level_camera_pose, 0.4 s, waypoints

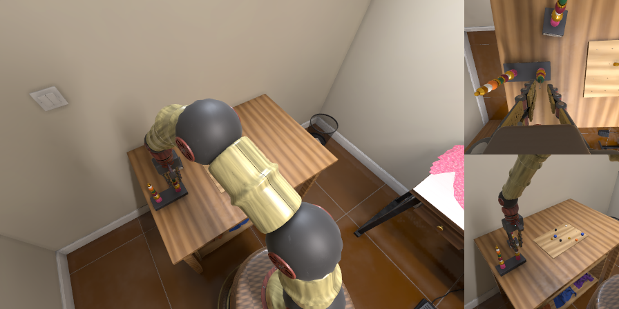R -250 827 448, 0 100 0, 84 0 54, 26. Base. Camera 977, 0 81 58, 100 -1 0
R438707362500600500584500554026 B500500500

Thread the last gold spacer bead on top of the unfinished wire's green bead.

R457702356499600500582501558033
